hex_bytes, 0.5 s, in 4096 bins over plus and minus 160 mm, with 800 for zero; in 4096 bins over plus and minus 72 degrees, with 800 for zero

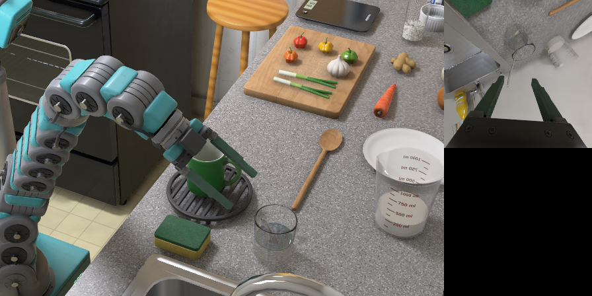R 60 856 980, 77 57 -28, 58 -45 68, 60. Camera 1947, 2 62 79, 100 -4 0

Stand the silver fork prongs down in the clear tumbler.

7E68166318008008003E6
